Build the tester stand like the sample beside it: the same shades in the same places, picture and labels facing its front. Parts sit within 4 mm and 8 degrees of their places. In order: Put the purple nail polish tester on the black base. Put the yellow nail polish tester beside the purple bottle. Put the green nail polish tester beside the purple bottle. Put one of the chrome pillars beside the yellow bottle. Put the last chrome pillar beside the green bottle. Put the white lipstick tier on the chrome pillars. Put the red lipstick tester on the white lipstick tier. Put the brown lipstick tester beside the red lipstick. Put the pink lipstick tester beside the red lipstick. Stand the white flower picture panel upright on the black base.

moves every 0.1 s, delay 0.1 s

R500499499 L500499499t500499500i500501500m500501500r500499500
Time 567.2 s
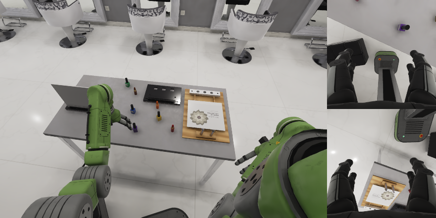C551 R595662309500600500404500473126t518426647i518574647m482574647r482426647e541617256 L437672356500600500596500527126t518574647i518426647m482426647r482574647e443630281 E485552

R504501503 L494496498501498500500t500494500i500506500m500506500r500494500
R510505510 L485492496502494500500t500488500i500512500m500512500r500488500
R517509518 L474487493503488501500t500489500i500512500m500512500r500488500
R522511524 L464482491503484502500t500491500i500511500m500511500r500489500
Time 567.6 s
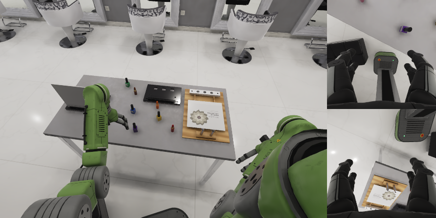C551 R599664314500600499404500473126t518426647i518574647m482574647r482426647e546618261 L431669355499600503593500536110t518563647i518437647m482437647r482563647e441630280 E485552

R523511525 L457478489503481502500t500494500i500511500m500511500r500489500
R521510523501499499500 L454476489504480502500t500495500i500511500m500511500r500489500
R516507517 L453477489504479503500t500495500i500511500m500511500r500489500
R512504511 L453476489503479503500t500493500i500511500m500511500r500489500
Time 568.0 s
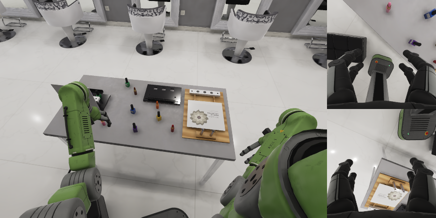C551 R608669323500600499404500472126t518426647i518574647m482574647r482426647e554620269 L412660350494600508579500562090t518556647i518450647m482450647r482550647e434630278 E485552

R507502506 L453476489503480503500t500492500i500511500m500511500r500489500
L453477488503480504500t500491500i500512500m500512500r500488500
L454477488503479505500t500491500i500512500m500512500r500488500
L454476489502479505500t500491500i500512500m500512500r500488500
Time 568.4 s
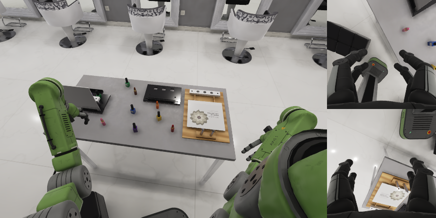C551 R610669325500600500404500472126t518426647i518574647m482574647r482426647e556620271 L392650346487599510556500583066t518545647i518463647m482463647r482537647e427626278 E485552

L454476490502480504500t500492500i500505500m500505500r500495500
L454476490502480505500t500490500i500504500m500504500r500496500e482480504
L454476490502480505500t500496500e483478503
L455476489502479505500t500493499i500514497m500514497r500486497e482477504
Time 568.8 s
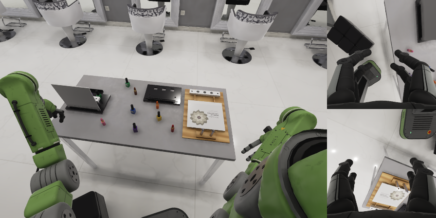C551 R610670325500600500404500472126t518426647i518574647m482574647r482426647e556621271 L371641342478597507529500596049t518535647i518470647m482470647r482530647e419619280 E485552

R500500499 L455476489501479505500t500497500i500501500m500501500r500499500e481478506
L455476489500480506500t500495500i500499500m500499500r500501500
L457478490500482506500t500497500
L462481492500483505500
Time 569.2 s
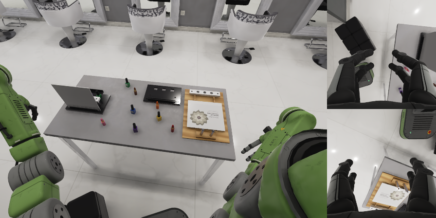C551 R610670325500600500404500472126t518426647i518574647m482574647r482426647e556621271 L352631338470595500500500600042t518530647i518472646m482472646r482528646e410609283 E485552

L469483493500486504500
L475486494500489503500
L485491495500493502500
L495495497
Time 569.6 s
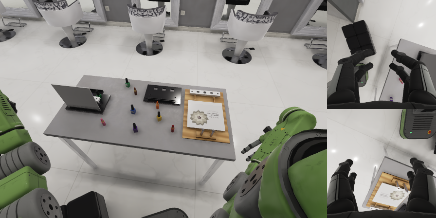C551 R610670325500600500404500472126t518426647i518574647m482574647r482426647e557621271 L341626335467594494483500599042t518529647i518472647m482472647r482528646e404603285 E485552

L500498498
hold
hold
hold
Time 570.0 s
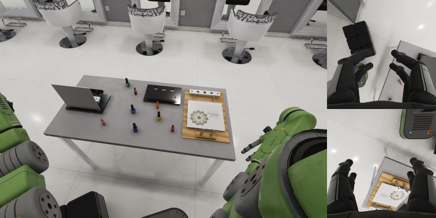C551 R610670325500600500404500472126t518426647i518574647m482574647r482426647e556621271 L341625335467594494483500598042t518529647i518472647m482472647r482528646e404603286 E485552

hold
R500499498 L501499498
hold
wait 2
B503501496
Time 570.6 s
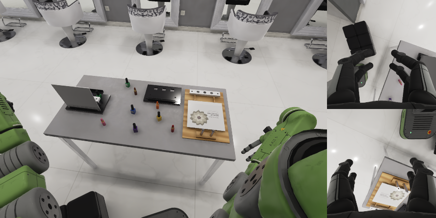C551 R610670325500600500404500472126t518426647i518574647m482574647r482426647e556621271 L341625335467594494483500598042t518529647i518472647m482472647r482528646e404603285 E485552

B512502487
B525504475
B536506465
B543507457
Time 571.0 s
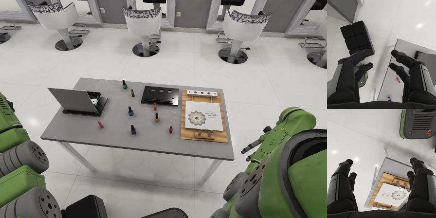C550 R609670327500600501404500472126t518426647i518574647m482574647r482426647e555621275 L341624336466594495483499598042t518529647i518471647m482471647r482528646e403603292 E485552

B546507454
B545506454
B540506459
B532505466
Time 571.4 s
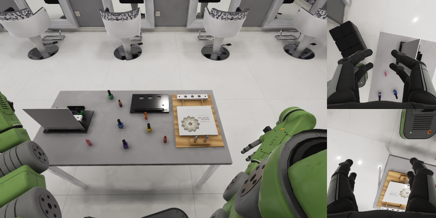C551 R610670325501600500404501472126t518426647i518574647m482574647r482426647e558620270 L341626335467594493483501598042t518529647i518472647m482472647r482529646e406603287 E485552

B521503477
B510501490
hold
hold
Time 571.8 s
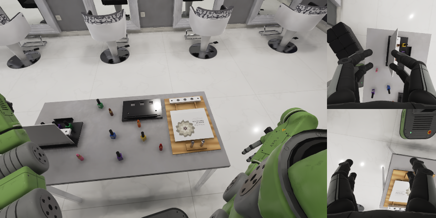C551 R610670324500600500404500472126t518426647i518574647m482574647r482426647e556620269 L341625334466594494483501598042t518529647i518472647m482472647r482529646e405603283 E485552

hold
hold
L500501503500500500500
R500501502
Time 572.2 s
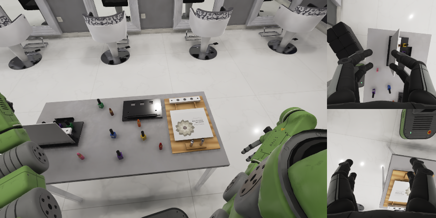C551 R610670326500600500404500472126t518426647i518574647m482574647r482426647e556621272 L341625335467594494483500598042t518529647i518471647m482472647r482529646e404603287 E485552

hold
hold
hold
hold
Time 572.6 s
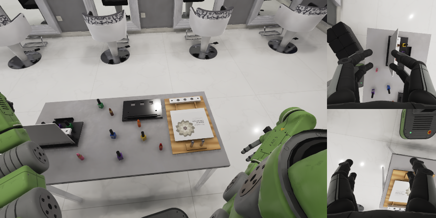C551 R610670325500600500404500472126t518426647i518574647m482574647r482426647e556621270 L341625335467594494482500598042t518529647i518471647m482472647r482529646e405603285 E485552

R500504499e500505501 L501504499e500504501
R500513500e500513501 L501512500e500512501
R500520500e500520501 L500520500e500519501
R500523500e500522501 L500522500e500522501
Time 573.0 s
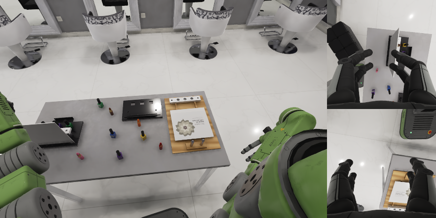C551 R610670325500600500404500472126t518426647i518574647m482574647r482426647e556622271 L341626335467594494483500598042t518529647i518471647m482471647r482529646e405604286 E485552

R500522499e500522501 L500522499e500522501
R500516499e500519501 L501516498e500518501
R501508499 L501507497
L501501498
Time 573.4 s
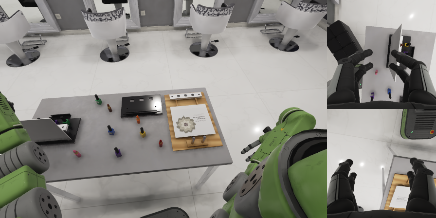C551 R610670325500600500404500472126t518426647i518574647m482574647r482426647e556621271 L341625335467594494482500598042t518529647i518471647m482471647r482529646e405603285 E485552

hold
hold
R500500499
hold
L507503499500496499500
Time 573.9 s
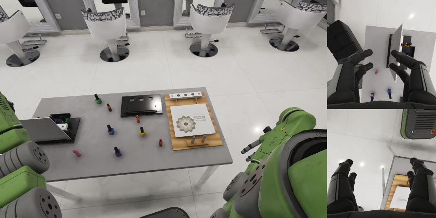C551 R610670325500600500404500472126t518426647i518574647m482574647r482426647e556621271 L341626335467594494483500598042t518529647i518471647m482472647r482529646e405603285 E485552

L515508499500492498500
L526514500501486498500
L535519501501481497500
L540522501502479496500
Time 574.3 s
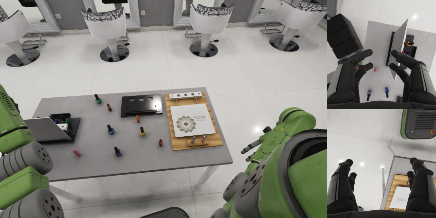C551 R610670325500600500404500472126t518426647i518574647m482574647r482426647e557621271 L349630335470595490468500595042t518529647i518471647m482471647r482529646e409606286 E485552

L542523501502478496500
L542524501502477496500
L542524501502476495500
L542524500503476496500
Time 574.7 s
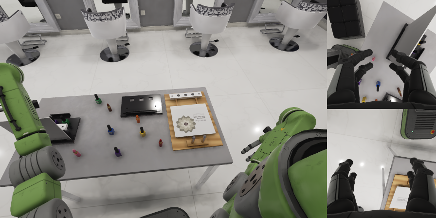C551 R610670325500600500404500472126t518426647i518574647m482574647r482426647e556621271 L367641336480597485438499579042t518529647i518471647m482471647r482529646e417607283 E485552

L542524500503477496500
L541524500504477496500
L541523501504477497500
L542524501504477498500
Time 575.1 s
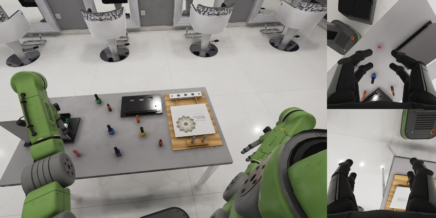C551 R610670325500600500404500472126t518426647i518574647m482574647r482426647e556621271 L385651337490598485415500553042t518529647i518471647m482471647r482529646e425612279 E485552

L542524500504477498500
L542524499504476498500
L542524500505476498500
L542524500505477498500
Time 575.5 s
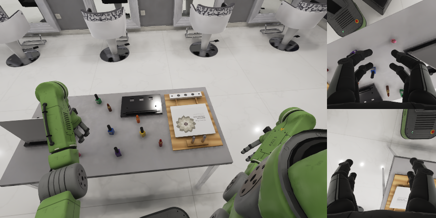C551 R610670325500600500404500472126t518426647i518574647m482574647r482426647e556621271 L404662338497599488402499521042t518529647i518471647m482471647r482529646e432622275 E485552

L541524500505477499500
L540524500504477500500
L539522500504478500500
L535519500504481500500
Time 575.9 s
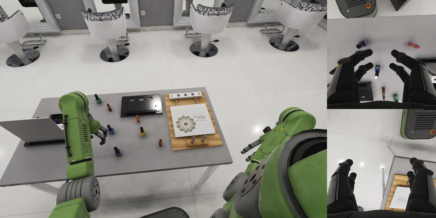C551 R610670325500600500404500472126t518426647i518574647m482574647r482426647e556621271 L421672339500600495401499488042t518529647i518471647m482471647r482529646e439634270 E485552

L529516500504484500500
L521512499503487500500
L513508499502490500500
L508505499501494499500
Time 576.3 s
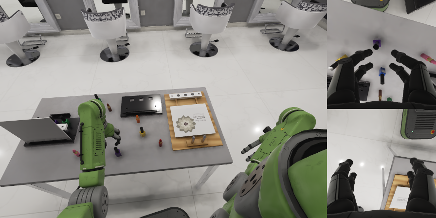C551 R609671325500600500404500472126t518426647i518574647m482574647r482426647e556621271 L433678339499600499406499466042t518529647i518471647m482471647r482529646e443637266 E485552

L504502499
L502501499
hold
hold
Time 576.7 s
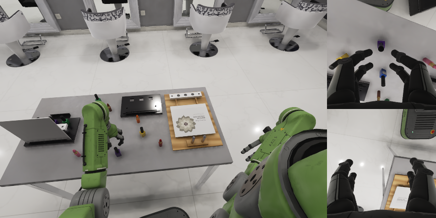C551 R610671325500600500404500472126t518426647i518574647m482574647r482426647e556621271 L435680339500600500407500463042t518529647i518471647m482471647r482529646e444638266 E485552

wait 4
L499499499
L498499499
hold
hold
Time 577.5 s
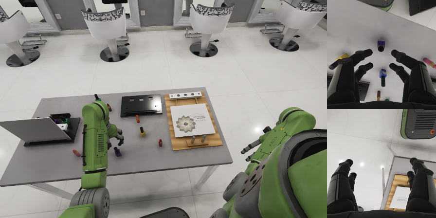C551 R609671325500600500404500472126t518426647i518574647m482574647r482426647e556621271 L434680339500600500407500463042t518529647i518471647m482471647r482529646e443638266 E485552

hold
L500513499
L501527499500499500500
L501535499
L500536499
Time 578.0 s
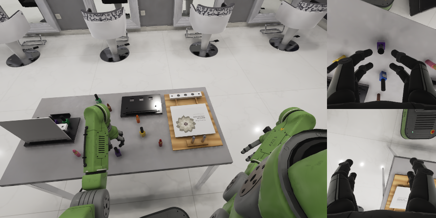C551 R609671325500600500404500472126t518426647i518574647m482574647r482426647e556621271 L435687340500600499407500462042t518529647i518471647m482471647r482529646e444639264 E485552

L500531498
L499522498
L499511499
hold
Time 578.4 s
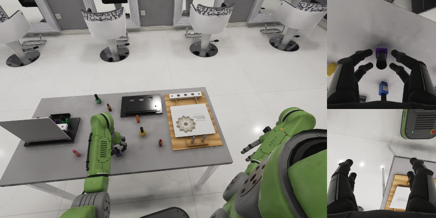C551 R610671325500600500404500472126t518426647i518574647m482574647r482426647e556621271 L435699339500600499407500462042t518529647i518471647m482471647r482529646e444640263 E485552

L500500499
hold
hold
Lt500495500i500505500m500505500r500495500
hold
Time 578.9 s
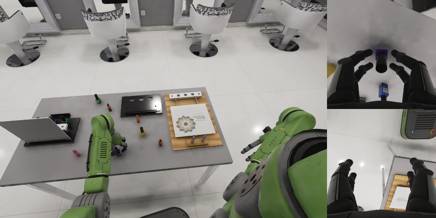C551 R609671325500600500404500472126t518426647i518574647m482574647r482426647e556621271 L435700340500600500407500462040t518528647i518472647m482472647r482528647e444640263 E485552

Lt500495500i500505500m500505500r500495500
Lt500495500i500505500m500505500r500495500
Lt500495500i500505500m500505500r500495500
Lt500495500i500505500m500505500r500495500
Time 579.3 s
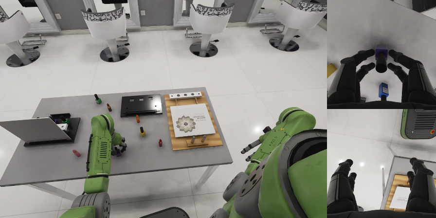C551 R609671325500600500404500472126t518426647i518574647m482574647r482426647e556621271 L435700340500600500407500462027t518521647i518479647m482479647r482521646e444640263 E485552

Lt500495500i500505500m500505500r500495500
Lt500499500i500501500m500505500r500495500
Lm500505500r500495500
Lt500501500m500505500r500495500
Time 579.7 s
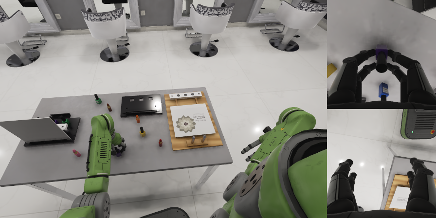C551 R609671325500600500404500472126t518426647i518574647m482574647r482426647e556621271 L435700340500600500407500462024t518520647i518480647m482484647r482516647e444640263 E485552

Lm500505500r500495500
Lm500505500r500495500
Lm500505500r500495500
Lm500505500r500495500
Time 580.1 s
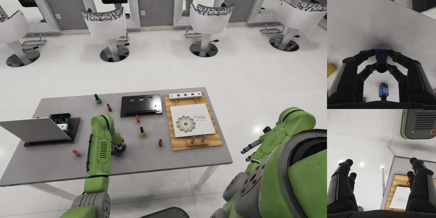C551 R609671325500600500404500472126t518426647i518574647m482574647r482426647e556621271 L435700340500600500407500462025t518521647i518480647m482490647r482510647e444640263 E485552

Lm500505500r500495500
Lt500498499i500502499m500501499r500499499
Lt500494498i500507498m500505497r500495497
Lt500491497i500512496m500509495r500491495
Lt500490496i500514495m500512494r500488494
Lt500491497i500514495m500511495r500489495
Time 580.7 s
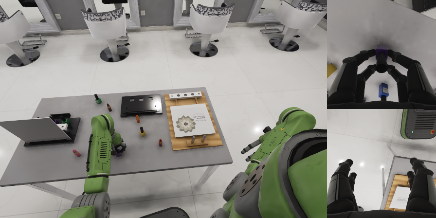C551 R609671325500600500404500472126t518426647i518574647m482574647r482426647e556621271 L435700339500600500407500462022t518519646i518481646m482494645r482506645e444640263 E485552

L499494499
L499485499
L500474499
L500465499
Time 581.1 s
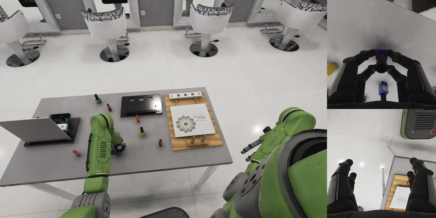C551 R610671325500600500404500472126t518426647i518574647m482574647r482426647e556621271 L435696339500600500407500462021t518519646i518481646m482494645r482506645e444640263 E485552

L500461499
L500461499
L500466499
L500472500
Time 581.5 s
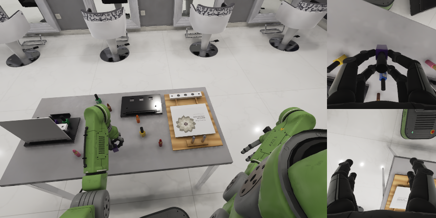C551 R609671325500600500404500472126t518426647i518574647m482574647r482426647e556621271 L435680339500600500407500462021t518519646i518481646m482494645r482506645e444637266 E485552

L500481500
hold
L499498499
hold
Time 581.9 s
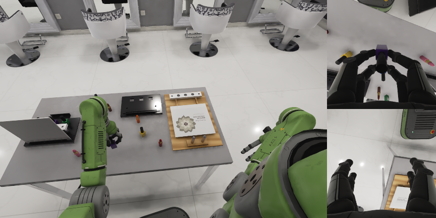C551 R609671325500600500404500472126t518426647i518574647m482574647r482426647e556621271 L435673340500600500407500462021t518519646i518481646m482494645r482506645e443636267 E485552

hold
B503502495
B513508482
B525516464
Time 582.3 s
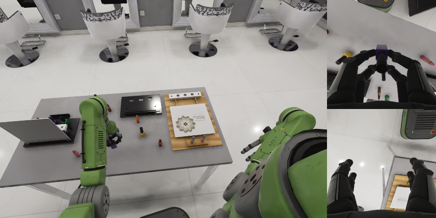C551 R609671326500600500404500472126t518426647i518574647m482574647r482426647e555621272 L434673340500600500407500462021t518519646i518481646m482494645r482506645e442636269 E485552

B536523449
B543527440
B544527440
B539524446
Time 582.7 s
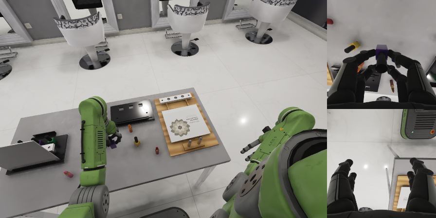C551 R609670326501600500404501472126t518426647i518574647m482574647r482426647e557621271 L435674340501600500407500462021t518519646i518481646m482494645r482506645e444636268 E485552

B528517460
B514509478
B506505488
B509511481
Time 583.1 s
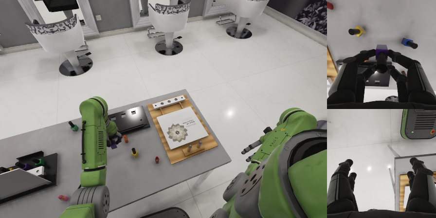C551 R610670324500600500404500472126t518426647i518574647m482574647r482426647e557621269 L436674338500600499407500462021t518519646i518481646m482494645r482506645e445636265 E485552

B519522463
B529532448
B534538440
B535538440
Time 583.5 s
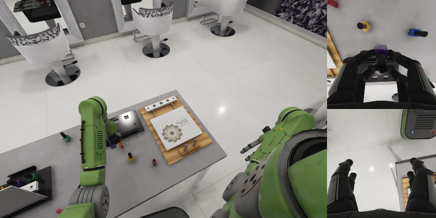C551 R608670326500600501404500472126t518426647i518574647m482574647r482426647e554621272 L433673340500600500407500462021t518519646i518481646m482494645r482506645e441636269 E485552

B530533447
B522524461
L509495496 B511512479
hold
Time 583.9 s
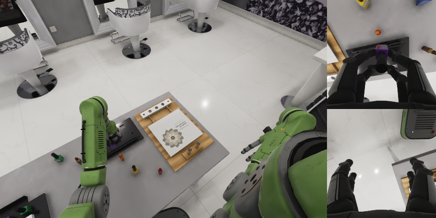C551 R611670324501600500404501472126t518426647i518574647m482574647r482426647e559621269 L437674339501600499407501462021t518519646i518481646m482494645r482506645e447636265 E485552

hold
hold
hold
hold
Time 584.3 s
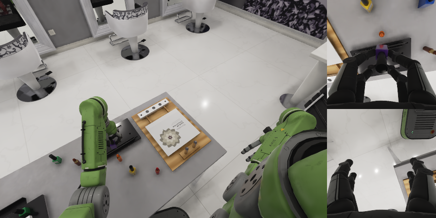C551 R609671326500600500404500472126t518426647i518574647m482574647r482426647e554621272 L434673340500600500407500462021t518519646i518481646m482494645r482506645e442636268 E485552

hold
R499499499
hold
hold
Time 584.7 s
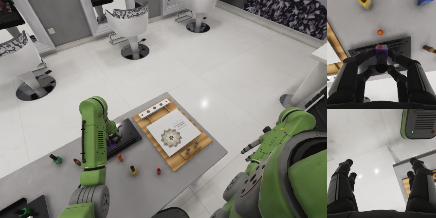C551 R610670325500600500404500472126t518426647i518574647m482574647r482426647e557621270 L435674339500600500407500462021t518519646i518481646m482494645r482506645e444636267 E485552

L500498499500501500500
L497500504500506500500
L495500509500513500500
L493501515500521500500
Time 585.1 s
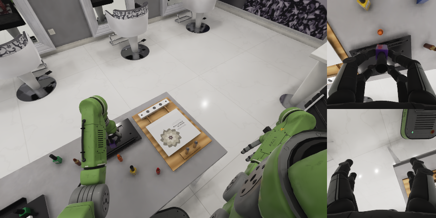C551 R609671326500600500404500472126t518426647i518574647m482574647r482426647e556621271 L434673342500600500404500471021t518519646i518481646m482494645r482506645e443635270 E485552

L491501520500527500500
L491500522501530500500
L491499522501532500500
L490500522501533500500
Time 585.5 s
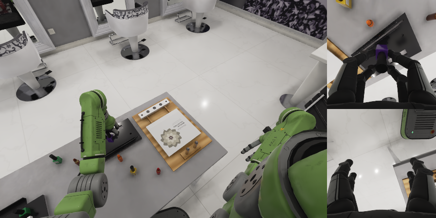C551 R609671325500600500404500472126t518426647i518574647m482574647r482426647e556621271 L430674351500600499401500514021t518519646i518481646m482494645r482506645e441630277 E485552

L489500523501532500500
L489500524501532500500
L490502523501532500500
L491507521501531500500
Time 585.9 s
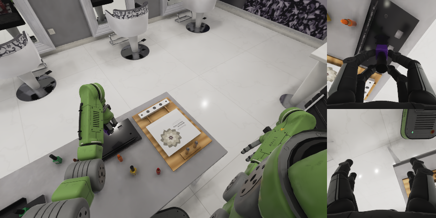C551 R609670325500600500404500472126t518426647i518574647m482574647r482426647e556621271 L426675362500600499419500558021t518519646i518481646m482494645r482506645e439624286 E485552

L492514518501527500500
L494521513501519500500
L497526506501510500500
L498522501501504500500
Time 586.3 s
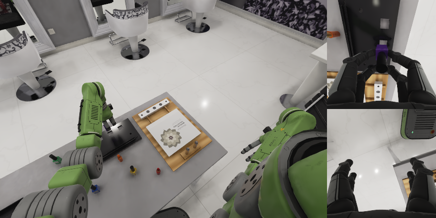C551 R609671325500600500404500472126t518426647i518574647m482574647r482426647e556621271 L424684368500600499440501580021t518519646i518481646m482494645r482506645e437619292 E485552

L499515499
L499509498
L500504498
L500501499
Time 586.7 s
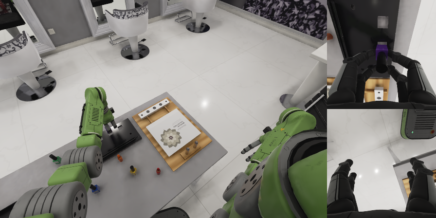C551 R610670325500600500404500472126t518426647i518574647m482574647r482426647e556621271 L423688368500600500440500580021t518519646i518481646m482494645r482506645e437619292 E485552

L500501499
hold
hold
hold
L498504498
